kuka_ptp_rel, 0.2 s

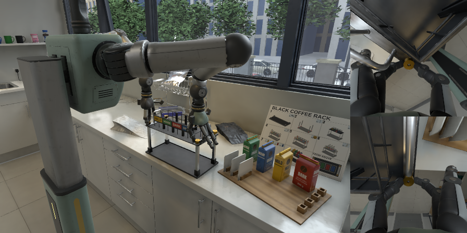R joints 104 57 -122 126 -69 -6 -123, 404 -283 203, 0 0 -100, 14 -99 0, 19, tips 0 -19 145, 23 85 143, 0 18 146, -23 89 140. L joints 105 19 -122 121 -59 0 -133, 394 74 203, -1 -1 -100, -79 -62 1, 18, tips 0 20 144, 23 -85 142, 0 -17 146, -23 -90 139. Torso joints 870. Base. Camera -325 -874 661, 66 67 -34, 71 -71 -2

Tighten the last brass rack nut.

R: PTP_REL {A1 0.47, A2 -0.19, A3 -0.87, A4 0.03, A5 0.61, A6 -0.07, A7 -10.89}
R: GRIP(19.6)
R: SET_thumb({thumb_x 0.0, thumb_y -3.6, thumb_z -0.1})
R: SET_middle({middle_x 0.0, middle_y 4.4, middle_z 1.0})
L: PTP_REL {A1 -1.11, A2 0.86, A3 1.15, A4 0.11, A5 -1.05, A6 -0.78, A7 11.62}
L: GRIP(18.9)
L: SET_thumb({thumb_x 0.0, thumb_y 3.4, thumb_z 1.0})
L: SET_index({index_x 0.0, index_y -1.5, index_z -1.0})
L: SET_middle({middle_x 0.0, middle_y -5.6, middle_z 0.8})
SET_torso({t1 0.9})
